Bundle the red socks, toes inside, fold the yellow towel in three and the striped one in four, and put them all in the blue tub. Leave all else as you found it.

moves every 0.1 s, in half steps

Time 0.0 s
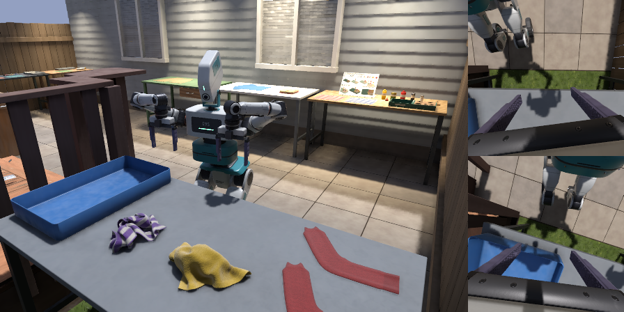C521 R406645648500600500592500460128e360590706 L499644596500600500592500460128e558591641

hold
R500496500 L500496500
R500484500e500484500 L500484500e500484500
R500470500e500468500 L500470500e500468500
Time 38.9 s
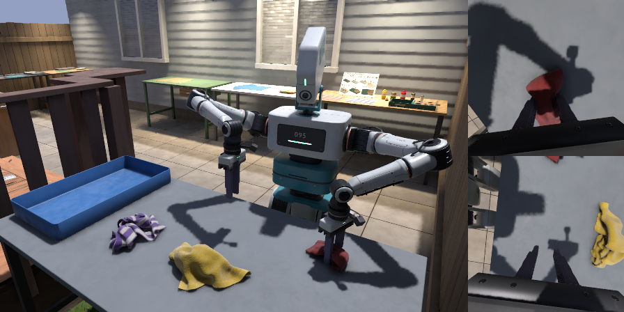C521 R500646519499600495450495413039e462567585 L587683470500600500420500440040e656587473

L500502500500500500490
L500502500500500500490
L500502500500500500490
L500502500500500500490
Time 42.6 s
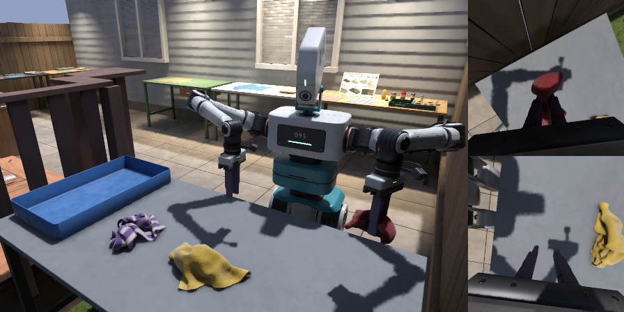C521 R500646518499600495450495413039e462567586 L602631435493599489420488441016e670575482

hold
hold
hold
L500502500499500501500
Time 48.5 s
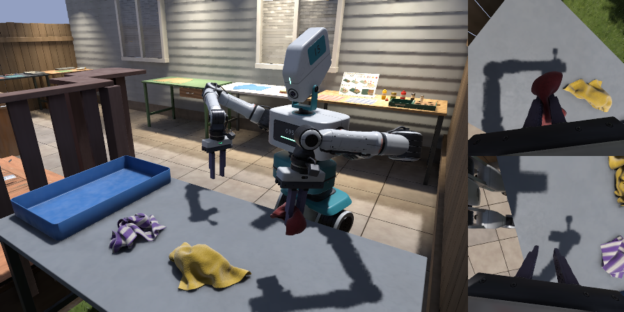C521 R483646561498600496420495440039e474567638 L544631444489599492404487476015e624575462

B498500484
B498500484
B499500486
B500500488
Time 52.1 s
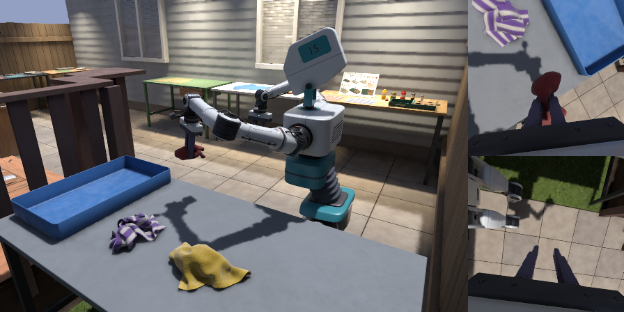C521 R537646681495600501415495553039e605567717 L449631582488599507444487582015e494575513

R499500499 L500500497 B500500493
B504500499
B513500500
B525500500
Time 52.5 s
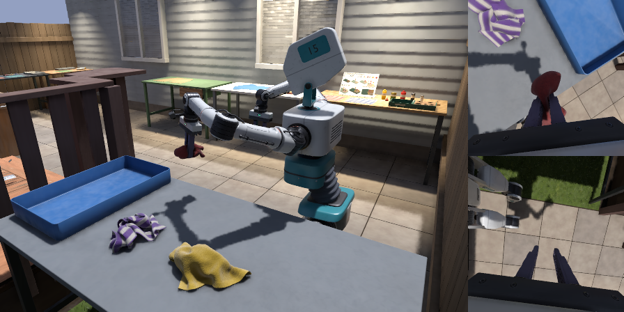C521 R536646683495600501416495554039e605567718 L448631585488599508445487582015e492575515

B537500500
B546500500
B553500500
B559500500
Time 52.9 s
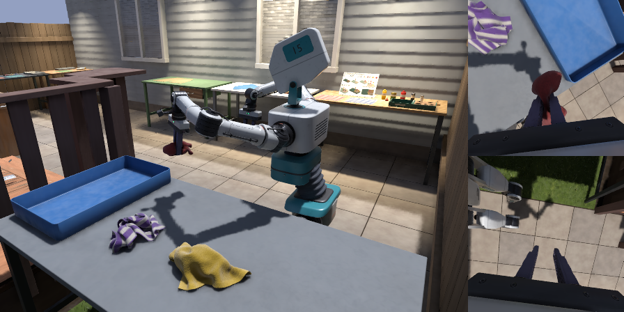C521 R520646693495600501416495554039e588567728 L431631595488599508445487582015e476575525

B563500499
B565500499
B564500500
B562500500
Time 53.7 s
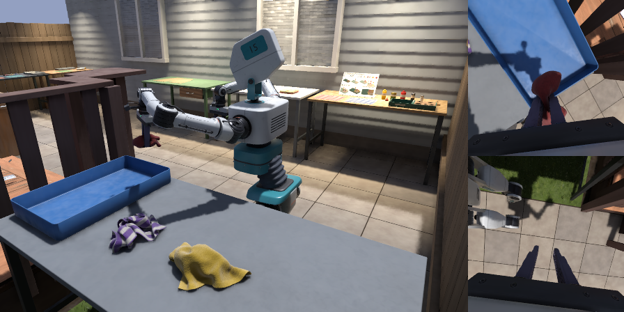C521 R476647721495600501416496554039e545567756 L387632624488599508445487582015e432575553

B524500500
B513500500
hold
hold
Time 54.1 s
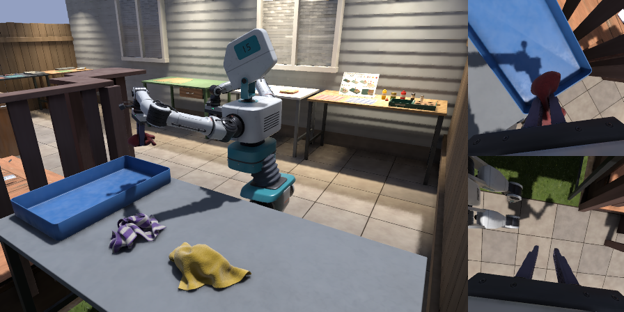C521 R470647725495600501416496554039e539567759 L381631627488599508445487582015e426575557

hold
hold
hold
hold
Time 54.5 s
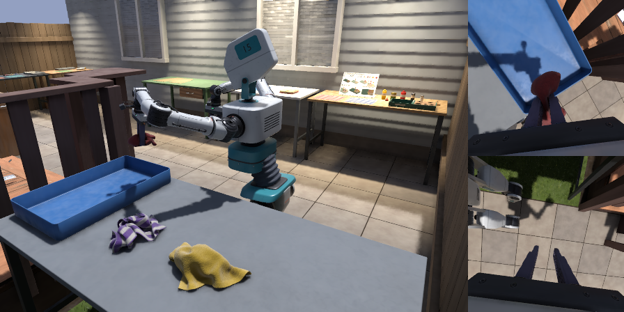C521 R470646725495600501416495554039e539567759 L382631627488599508445487582015e426575557

hold
hold
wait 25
L491502487499504501500
L480506469499506501500
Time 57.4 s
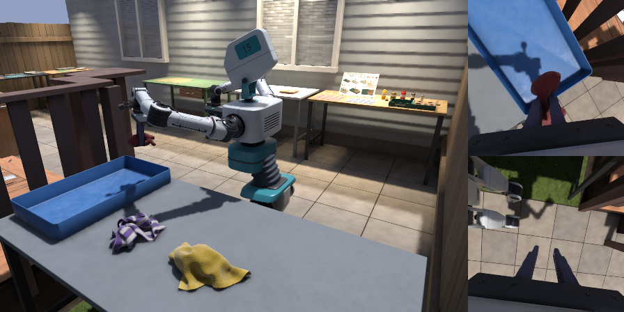C521 R470646725495600501416495554039e539567759 L380632625488599507446487583015e426576556

L467510446497508503500
L454514426496510504500
L446516414496512504500
L442516410494514505500
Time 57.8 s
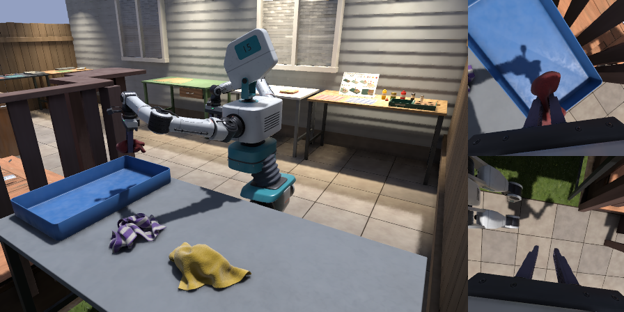C521 R470646725495600501416495554039e539567759 L370635609486599506452488587015e428580550

L442516410494514505500
L443516411494514505500e511512479
L442516410494514505500e509508483
L442514410494514505500
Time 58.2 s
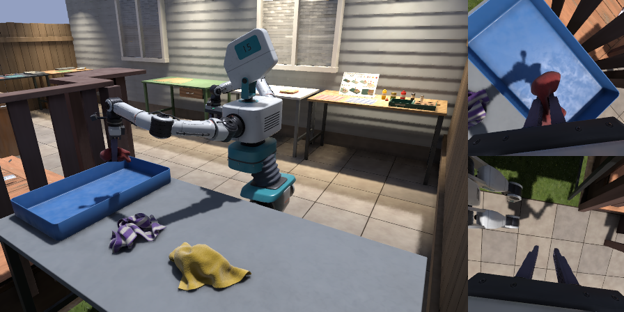C521 R470646725495600501416495554039e539567759 L357638589484599504461490592015e430584545

L442516410494514505500
L442516410493514507500
L442516410493512507500
L443520411494512505500
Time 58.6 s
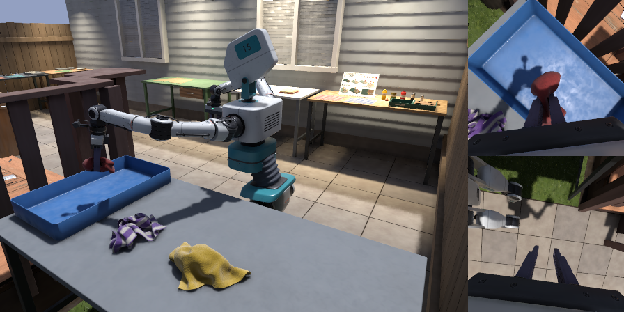C521 R470646725495600501416495554039e539567759 L345642569481598502470492595015e429586545

L447530421494512505500
L452546430494510508500
L460566442494506511500
L468582453495504510500
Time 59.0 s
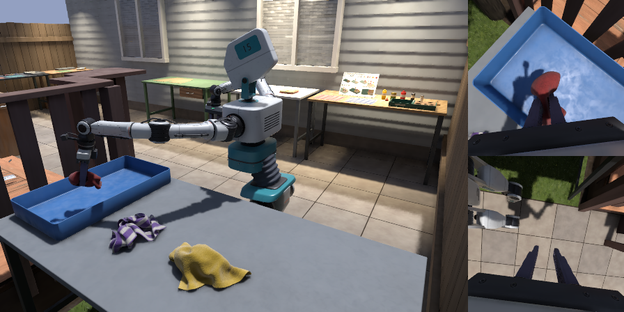C521 R470646725495600501416495554039e539567759 L335654554475597499475495597015e427590548

L475590461497502508500
L479588468498500510500
L485576478
L492560488498502504500
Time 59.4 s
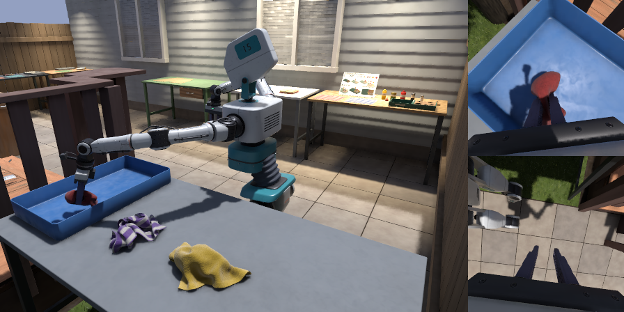C521 R470646725495600501416495554039e539567759 L331672548470596498475494597015e426597548

L496542498
L500526500500500500540
L501512501500500500540
L500502500500500500540
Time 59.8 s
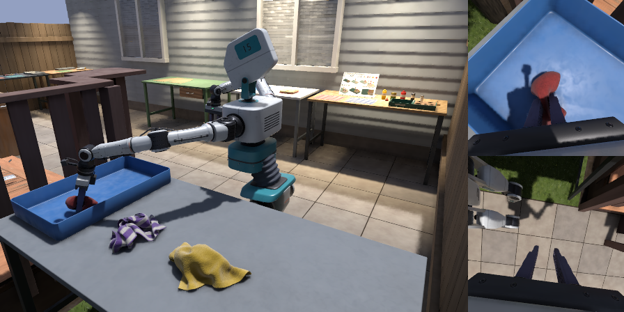C521 R470646725495600501416495554039e539567759 L331677547470595498475494597015e425600549

L500500500500500500540
L501500501500502500540
L500500500500502500540
L500500500500500500540
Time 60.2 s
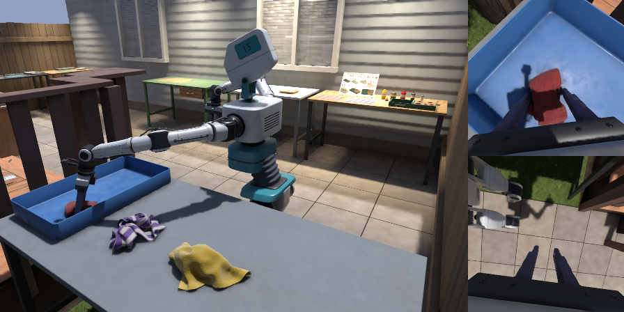C521 R470646725495600501416495554039e539567759 L331677547470595498475494597096e425600549

L500500500500500500524
hold
hold
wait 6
L501482504e503484500
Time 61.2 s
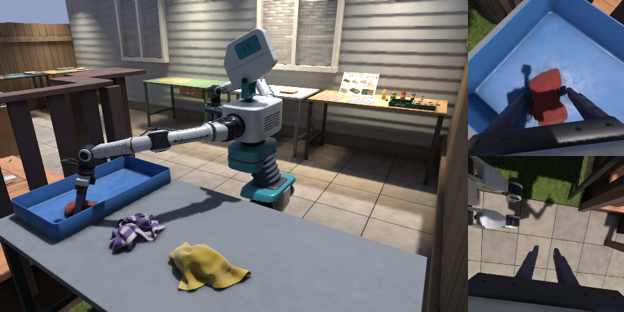C521 R470646725495600501416495554039e539567759 L331677547470595498476494597110e425600549

L502458509
L504430516
L506412524499504499494
L512418546496512496500
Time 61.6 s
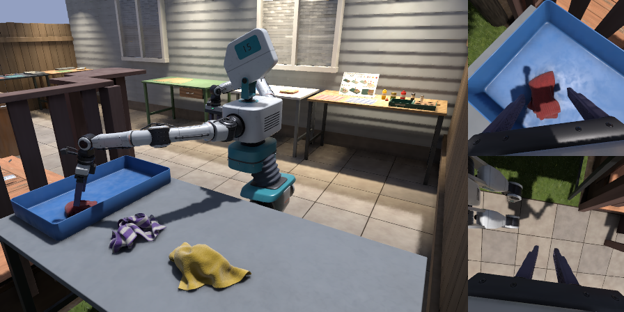C521 R470646725495600501416495554039e539567759 L332663551470595498477495597110e427594547

L520438572493520493484
L524464594492530491500
L528484610492538488481
L530494619491542487500
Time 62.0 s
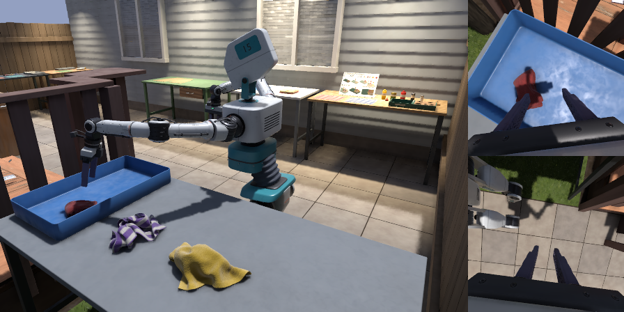C521 R470646725495600501416495554039e539567759 L337654570476597498498501600083e425589550

L532496620492542488490
L532494620493542487500e479478554
L532494620493542487490
L530492622495544488500
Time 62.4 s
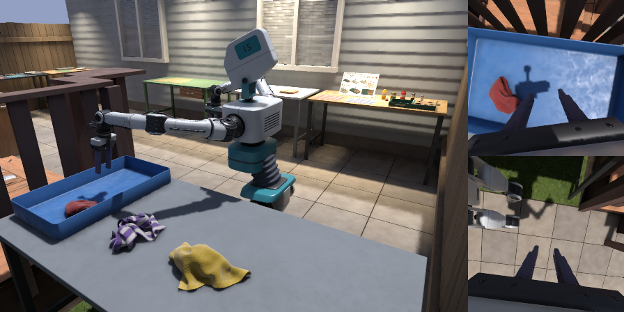C521 R470646725495600501416495554039e539567759 L344653597484599499530506595063e421585562

L532494620496544487490
L530494619498542489500
L532494617498542489491
L531494613499540490500
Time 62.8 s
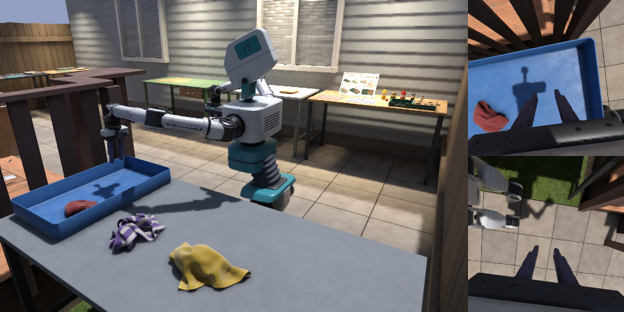C521 R470646725495600501416495554039e539567759 L351651623493600499560505580044e416584579

L525494604500538492496
L519496580500528492500
L513498550500518494500
L506498524501510499500
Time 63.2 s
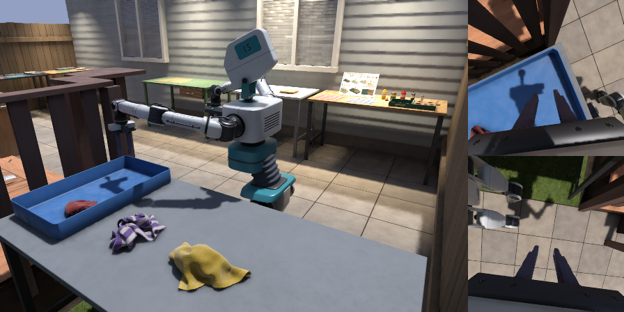C521 R470646725495600501416495554039e539567759 L355650641499600500577501564040e416585595

hold
L500500500
hold
hold
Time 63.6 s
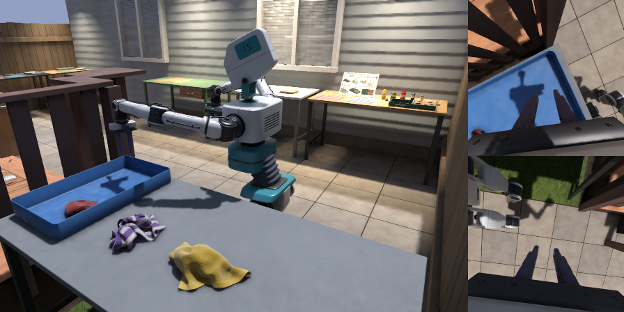C521 R470646725495600501416495554039e539567759 L355650642499600501578501563040e416585595

B500500503
B500500510
B501500517
B501500523
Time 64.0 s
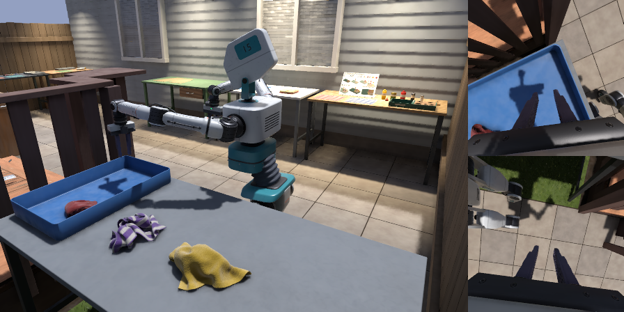C521 R468646723495600501414495551039e535567759 L355650637499600501576501565040e417585592

R499500499 L499500499 B502500530
L500500497 B503500537
B503500543
B503500548
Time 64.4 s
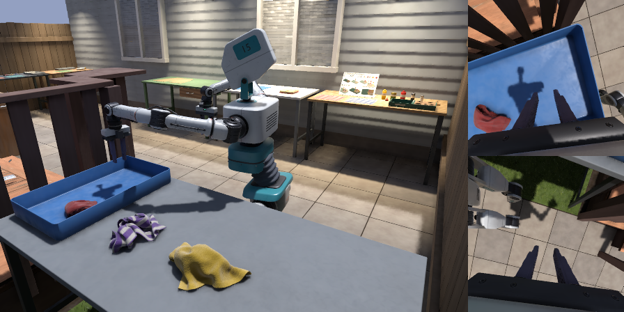C521 R457646716495600500409496542039e521567759 L355650618498600500568501573040e421585580

B503500553
L500500497 B504500558
R499500499 B504501563
B505501568
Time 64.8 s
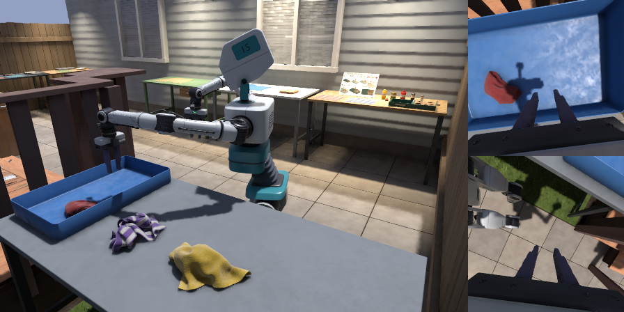C521 R442646701495600499403496525039e497567755 L359650587498600500554501584040e431585561

B505500572
B505500575
B505500577
L501500499 B505501580
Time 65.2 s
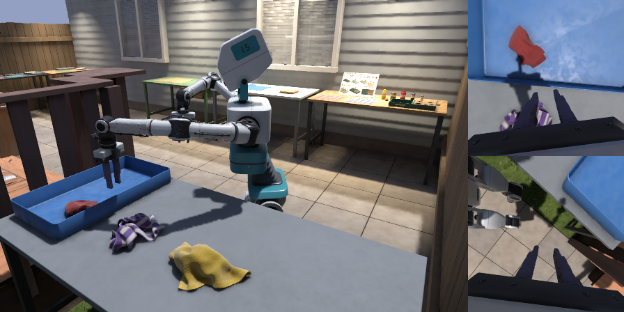C521 R426646676496600498400496499039e468567745 L375650544498600500531501595040e448585540

B505501582
B505500582
B505500583
B506500583
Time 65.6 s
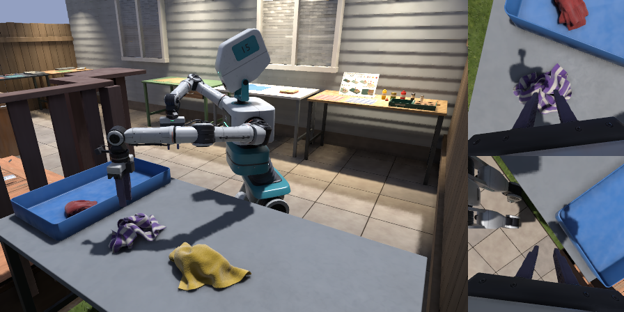C521 R416646648496600497404496474039e440567725 L401650508498600499505501600040e473585522

B506500583
B506501581
R500500500 B505501579
B505500577
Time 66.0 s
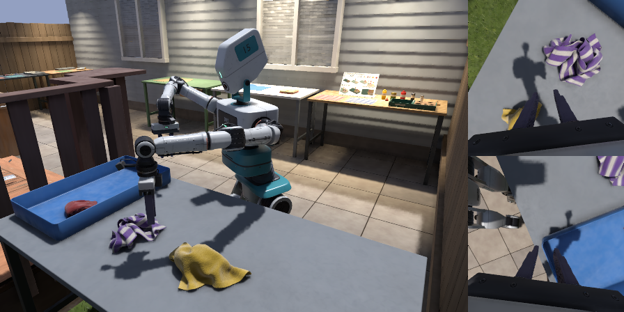C521 R414646619497600496413496451039e418567700 L434650479498600499481500598040e500585511

B505500575
B505500572
B504501568
L500500500 B504501563
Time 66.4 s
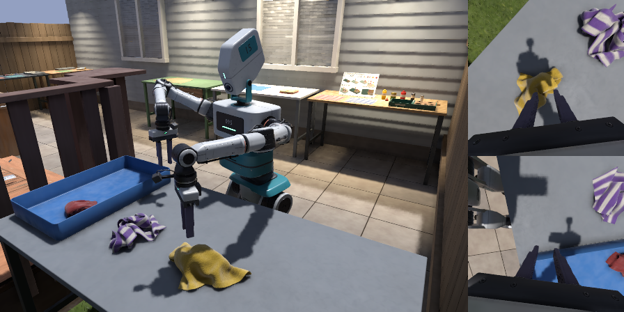C521 R418647595498600496426496433039e405567673 L468650462499600499460500592040e526585508

B504500558
B503500553
R499500501 L499500501 B503500548
B503500542
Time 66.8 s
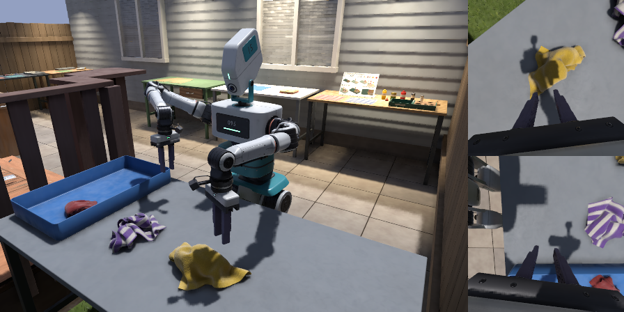C521 R425646578499600495437496422039e398567652 L495650455499600499446500584040e546585509

B503500536
R499500501 L497500500 B502500529
B501500523
B501500517
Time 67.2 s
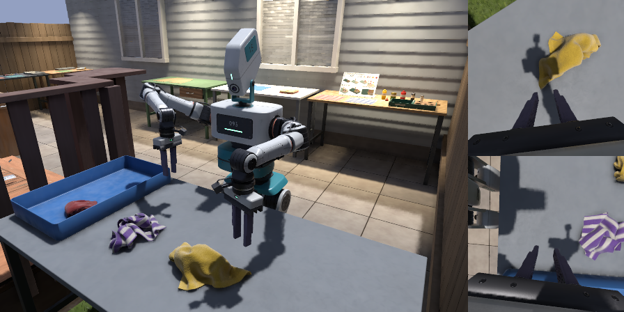C521 R429646570499600495443496418039e396567640 L508650452499600499439500580040e556585511

R500500503 L499500501 B501500510
L497500500
hold
hold
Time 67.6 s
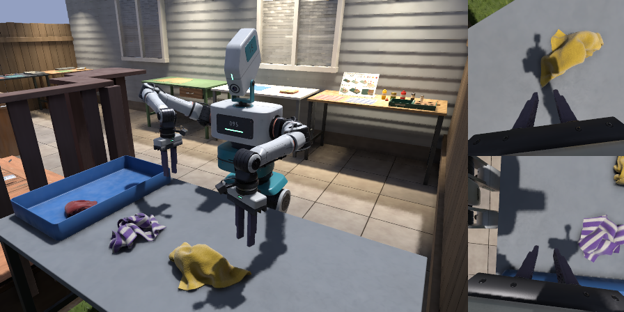C521 R429646568499600495445495417039e396567638 L510650452499600499438501579040e558585511

hold
L499520496500496503500
L496544493500492508500
L495568488500490511500
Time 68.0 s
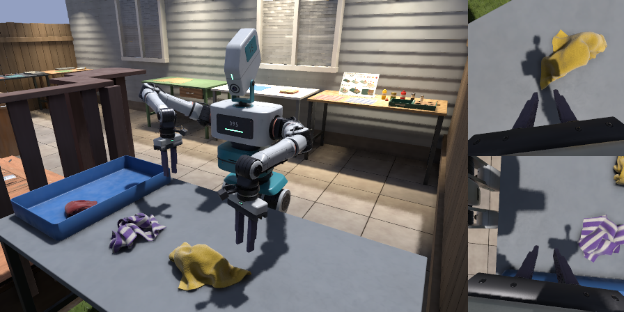C521 R429646568499600495445495417039e396567638 L510657451495600498435498576040e559588511

L495584483499486514500
L494590484501486516500
L495586486501486516500
L496572490500490511500
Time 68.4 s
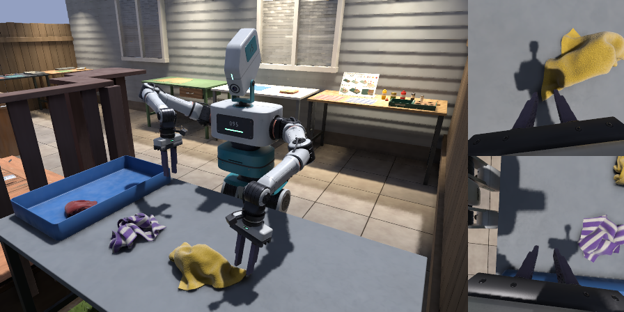C521 R429646568499600495445495417039e396567638 L509674448486599498429491570040e562598510

L497558494
L497540497499498501500
L499526499500498500480
L496512504500500500500
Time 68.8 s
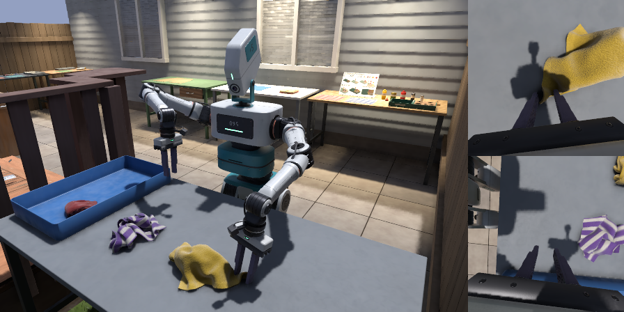C521 R429646568499600495445495417039e396567638 L508682447484599498427490568040e561603510

L490512509500502500490
L485512516500502500490
L487512515501500499490
L493512510501500499490
